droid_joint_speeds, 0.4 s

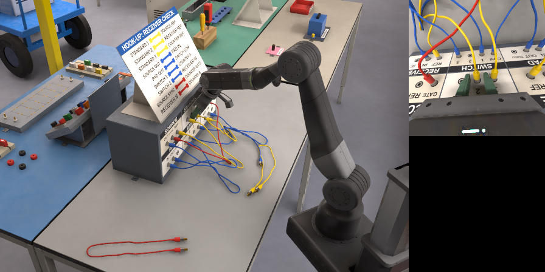R joints -27 37 72 9 43 -18, 653 253 168, 36 30 -88, -64 77 0, 30. Torso joints 451. Camera -656 863 1136, 72 -36 -60, -44 -90 0

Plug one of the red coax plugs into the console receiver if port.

[-0.04, -0.10, 0.06, -0.09, 0.02, 0.18, 0.73, 0.000]
